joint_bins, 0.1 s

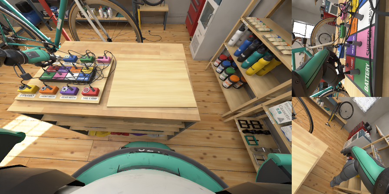R joints 108 50 -59 81 -108 98 -155, 572 -300 426, 0 0 -100, 100 0 0, 96, tips 15 -12 123, 21 106 124, 4 106 125, -13 107 122, -28 104 102. L joints 53 77 -57 63 121 -32 -91, 571 611 64, 43 39 -82, -74 67 -7, 1, tips 18 -35 106, 19 -56 108, 6 -46 62, -10 -43 56, -22 -42 51. Torso joints 252. Base. Head 3 53. Camera 122 4 469, 51 3 -86, 5 -100 -1

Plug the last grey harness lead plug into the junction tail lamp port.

128 128 128 128 128 128 128 255 128 128 128 128 128 128 128 128 128 128 128 128 128 128 128 126 131 127 133 128 131 131 0 128 128 128 128 128 128 128 128 128 128 128 128 128 128 128 128 128 128 128 128 128
